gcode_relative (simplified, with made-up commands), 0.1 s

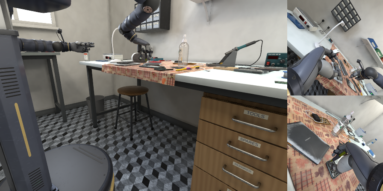R 587 -163 818, 9 -13 -99, 48 -86 16, 23, tips 15 28 124, 24 66 125, 6 66 125, -10 40 66, -22 39 60. L 470 230 905, 29 -96 0, -96 -29 0, 35, tips 15 -22 124, 24 -72 125, 6 -72 125, -10 -40 66, -22 -39 59. Base. Camera -283 -670 856, 82 49 -29, 52 -86 0

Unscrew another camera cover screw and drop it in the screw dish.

T1 G91 G1 X0.0 Y0.4 Z0.0 A0.0 B0.0 C0.0 S16.5
T1 M100 (thumb) 0.0 2.0 0.0
T1 M100 (index) 0.0 -2.0 0.0
T1 M100 (middle) 0.0 -2.0 0.0
T2 G91 G1 X0.0 Y0.0 Z0.0 A0.0 B0.0 C0.0 S34.6
